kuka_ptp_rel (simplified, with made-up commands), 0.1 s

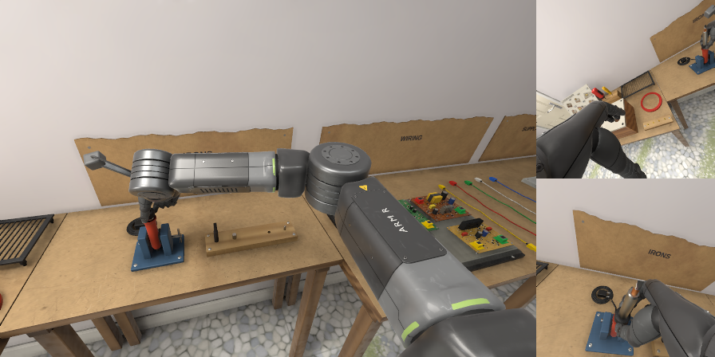R joints 100 22 -95 84 54 -71 107, 643 -43 158, 18 33 -93, 87 -49 0, 22, tips 15 28 124, 24 66 125, 6 65 125, -10 40 60, -21 39 54. L joints 32 108 12 108 107 -86 21, 357 431 392, 0 0 -100, -100 0 0, 96, tips 15 12 123, 21 -106 124, 4 -106 125, -13 -107 122, -28 -104 102. Torso joints 231. Base. Head -31 28. Camera 121 -45 559, 71 -45 -54, -51 -86 5

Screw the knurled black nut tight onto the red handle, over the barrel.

R: PTP_REL {A1 -0.51, A2 -4.25, A3 0.72, A4 -4.63, A5 0.22, A6 -7.25, A7 7.38}
R: GRIP(7.9)
R: SET_ring({ring_x 0.1, ring_y 0.8, ring_z -1.5})
R: SET_little({little_x -0.3, little_y 0.8, little_z -1.1})
L: PTP_REL {A1 -0.06, A2 0.06, A3 0.05, A4 0.03, A5 0.03, A6 0.04, A7 0.04}
